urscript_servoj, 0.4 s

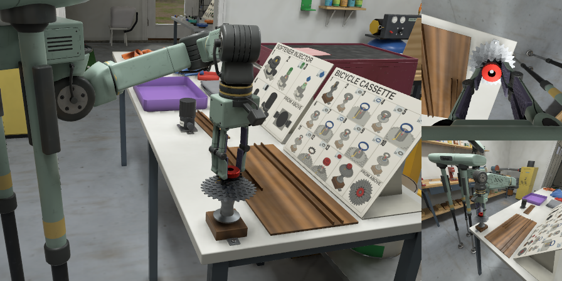R joints 12 102 73 113 -108 -101 156, 367 -401 954, 0 0 -100, -97 25 0, 39. Torso joints 618. Base. Camera -237 -908 1322, 68 63 -37, 70 -72 5
servoj([0.2113, 1.7870, 1.2708, 1.9738, -1.8903, -1.7558, 2.7190])
rq_move(172)
set_torso([0.618])
set_base([0.000, 0.000, 0.0000])

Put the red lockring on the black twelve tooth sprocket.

servoj([0.2135, 1.7859, 1.2735, 1.9714, -1.8880, -1.7552, 2.7173])
rq_move(151)
